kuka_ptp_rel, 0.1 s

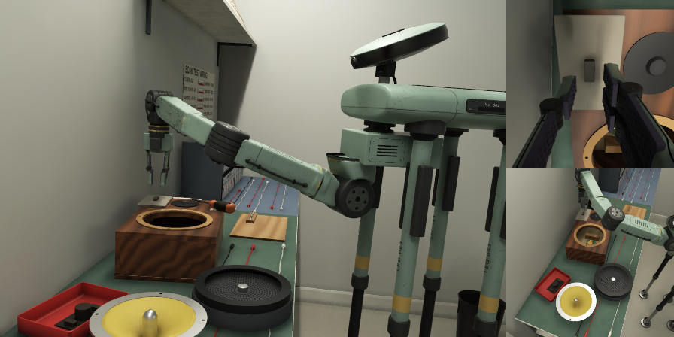R joints -12 110 83 70 74 103 35, 764 -254 200, 1 -1 -100, -100 10 -1, 27. Torso joints 612. Base. Camera 618 1108 462, -11 -98 -15, -99 10 7

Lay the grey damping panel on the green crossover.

PTP_REL {A1 -0.48, A2 -0.80, A3 0.40, A4 1.07, A5 0.44, A6 -0.87, A7 -0.54}
